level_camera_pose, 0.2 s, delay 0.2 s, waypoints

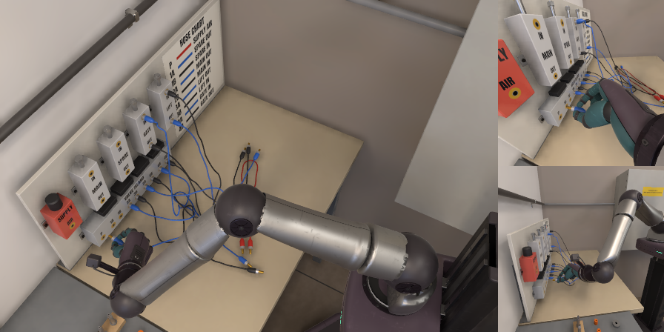R -333 1141 607, -58 66 47, 49 -17 85, 1, tips 17 36 124, 16 59 125, 7 45 63, -11 43 56, -22 41 51. Base. Camera 1280, 0 80 59, 100 0 0
R417785402442566547549483585001t500500500i500500500m500500500r500500500l500500500 B500500500

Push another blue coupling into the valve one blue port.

R399786410441566547550484585000t501512496i502488496
